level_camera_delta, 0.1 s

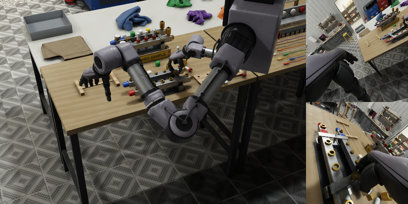R 120 1243 1888, 0 100 -2, -89 0 46, 22, tips 15 28 124, 22 66 125, 5 65 125, -12 42 56, -28 39 52. L -198 877 1204, 0 100 0, 56 0 -83, 96, tips 15 12 123, 26 -105 124, 5 -106 125, -16 -106 122, -40 -102 103. Base. Camera 1335, 0 61 79, 100 1 0

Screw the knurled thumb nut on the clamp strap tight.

R500500500501552499485t502518494i499490497m500492497r500500500l500500500 L500500500t500500500 B500500500
